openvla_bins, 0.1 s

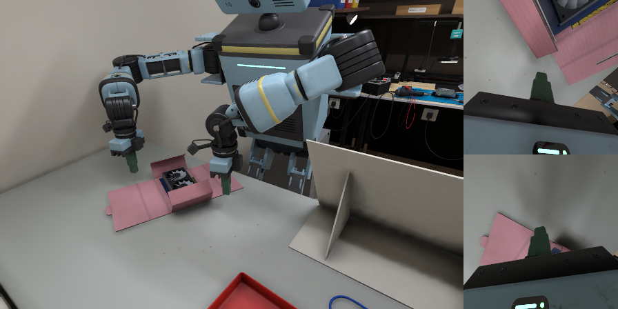R -325 47 884, 3 89 46, 28 -45 85, 0. L -15 100 758, 3 87 49, 28 -47 83, 0. Base. Camera 497, -4 -88 -48

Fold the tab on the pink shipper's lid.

123 134 118 125 140 136 0 133 125 134 128 141 135 1 128 128 128
